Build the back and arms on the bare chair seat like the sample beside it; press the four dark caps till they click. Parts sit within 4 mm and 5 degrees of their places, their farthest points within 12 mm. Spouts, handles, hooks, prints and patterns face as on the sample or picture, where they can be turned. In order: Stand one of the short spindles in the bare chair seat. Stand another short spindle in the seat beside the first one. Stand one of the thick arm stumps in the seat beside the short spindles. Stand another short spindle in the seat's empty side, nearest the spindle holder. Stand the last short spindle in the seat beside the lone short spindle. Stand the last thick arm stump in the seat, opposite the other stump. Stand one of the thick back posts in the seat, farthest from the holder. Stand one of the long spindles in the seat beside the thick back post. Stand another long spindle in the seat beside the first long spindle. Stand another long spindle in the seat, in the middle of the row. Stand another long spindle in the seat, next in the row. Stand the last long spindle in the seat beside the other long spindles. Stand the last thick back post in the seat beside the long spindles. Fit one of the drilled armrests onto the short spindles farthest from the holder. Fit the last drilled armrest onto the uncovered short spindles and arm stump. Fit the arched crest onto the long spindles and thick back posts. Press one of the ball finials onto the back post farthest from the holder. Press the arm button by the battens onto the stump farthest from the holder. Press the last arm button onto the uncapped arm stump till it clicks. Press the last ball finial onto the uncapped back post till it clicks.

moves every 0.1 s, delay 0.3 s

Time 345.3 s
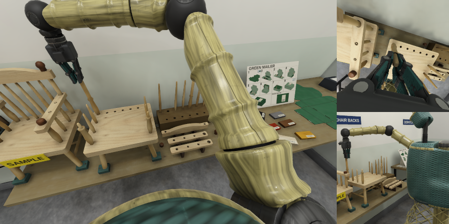C543 R394573381499600503597500524011e513513359 E476543

hold
hold
R499502501
R499498500
R500488499
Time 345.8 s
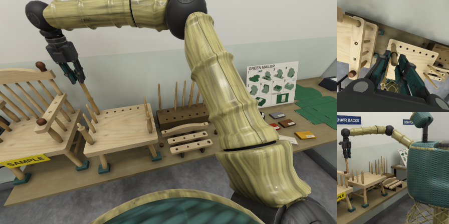C543 R394574381499600503597500524027e514514359 E476543

R500477500
R501463500
R503455501
R514457506
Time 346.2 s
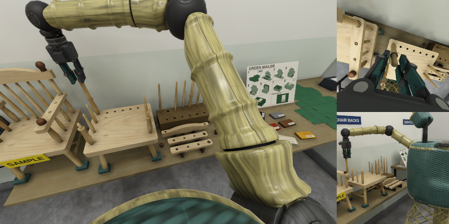C543 R394570381499600503597500524027e514512358 E476543

R527466512499500500500
R539478518
R546490521e540494506
R549500522
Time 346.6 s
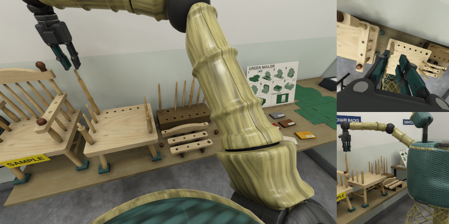C543 R399552383499600503597500524027e519506356 E476543

R548507521
R548513521499500499500
R547517521
R546520521
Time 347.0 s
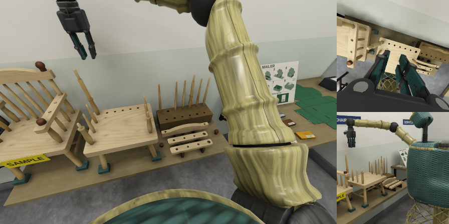C543 R419549393498600503597501524027e538506359 E476543

R545521520
R544523520
R543524519499500499500
R542526519
